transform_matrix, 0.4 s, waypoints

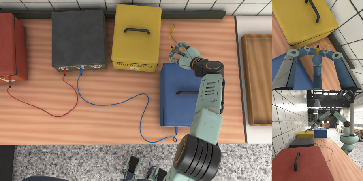R 661 163 208, 39 62 -68, 85 -53 1, 13, tips 0 -13 139, 3 10 144, 18 -11 96. Base. Camera 249 185 1192, 17 6 -98, 41 -91 2
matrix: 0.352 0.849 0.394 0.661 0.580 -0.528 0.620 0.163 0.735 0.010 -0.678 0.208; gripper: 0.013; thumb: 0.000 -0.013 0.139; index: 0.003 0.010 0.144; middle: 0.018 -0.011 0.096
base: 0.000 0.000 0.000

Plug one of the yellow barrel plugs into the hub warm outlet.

matrix: 0.225 0.941 0.254 0.559 0.640 -0.340 0.690 0.202 0.735 0.007 -0.678 0.201; gripper: 0.000; thumb: 0.000 -0.002 0.132; index: -0.001 -0.006 0.138; middle: 0.018 -0.011 0.095
